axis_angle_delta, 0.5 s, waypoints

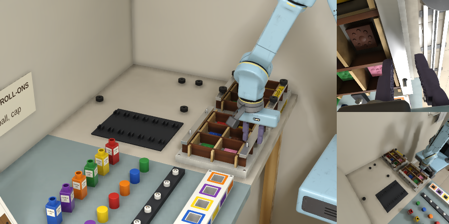R 359 140 71, 0 0 -100, -99 -13 0, 28. Camera -123 1366 855, 45 -75 -48, -86 -52 1

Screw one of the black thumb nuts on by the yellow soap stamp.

position: 7.9 -3.7 3.2; rotation: 0.00 0.00 1.00 30.1
